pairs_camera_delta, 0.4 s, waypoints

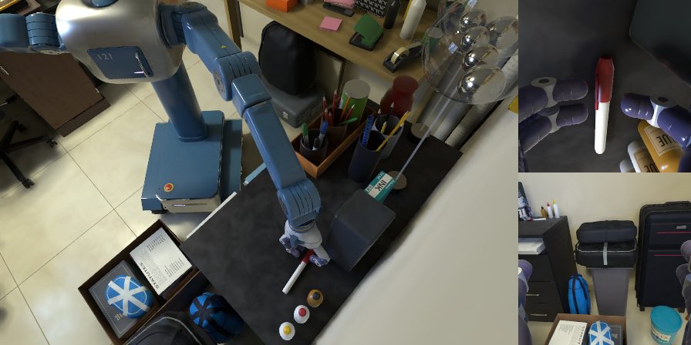R -935 37 813, 78 55 -31, -63 70 -34, 126, tips 0 -75 146, 12 74 147, -12 74 147. L 123 219 798, 18 70 69, 76 35 -55, 26, tips 0 22 129, 12 -21 131, -12 -21 131. Camera 831, -7 -49 -87

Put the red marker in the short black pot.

R: position x=+0 y=+0 z=+0 rotation rx=+0.0 ry=+0.0 rz=+0.0 | L: position x=+1 y=+12 z=+17 rotation rx=+0.1 ry=-0.1 rz=+0.3 grip=-1 thumb thumb_x=+0 thumb_y=+0 thumb_z=+0 index index_x=+0 index_y=+0 index_z=+0 middle middle_x=+0 middle_y=+0 middle_z=+0
